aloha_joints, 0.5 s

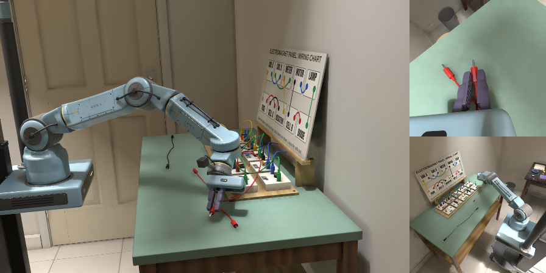R joints 18 67 -23 59 -51 70 -92, 590 -441 838, -34 -66 -67, -89 46 0, 11. Torso joints 473. Base. Camera 468 -1476 1304, 11 96 -25, 99 -12 -6
[0.310, 1.173, -0.404, 1.035, -0.887, 1.218, -1.600, 0.15, 0.473, 0.000, 0.000, 0.000]

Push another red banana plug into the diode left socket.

[0.358, 1.083, -0.301, 0.907, -0.731, 1.540, -1.731, 0.00, 0.473, 0.000, 0.000, 0.000]
